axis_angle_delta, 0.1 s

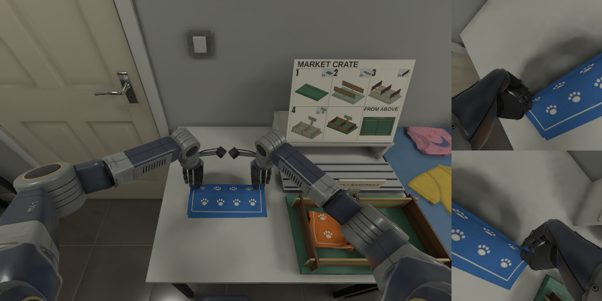R 513 -109 50, -45 0 -89, 89 1 -45, 0, tips 16 44 122, 20 58 126, 4 55 124, -12 51 122, -28 53 109. L 514 101 52, -45 0 -89, -89 0 45, 0, tips 15 -45 122, 20 -57 125, 4 -54 125, -12 -50 121, -28 -52 109. Base. Head 0 50. Camera 111 0 728, 64 0 -77, 0 -100 0

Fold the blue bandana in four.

right position: 2.2 -0.1 -2.1; rotation: -0.01 1.00 -0.01 3.2; thumb: 0.1 1.5 -0.6; index: 0.0 -1.3 -0.5; middle: 0.0 -0.4 -0.2
left position: 2.2 0.0 -2.1; rotation: 0.00 1.00 -0.01 2.7; thumb: 0.3 -1.4 -0.6; index: -0.1 1.1 -0.4; middle: 0.0 0.6 -0.3; little: 0.0 -0.1 0.0
base: 0.0 0.0 0.0
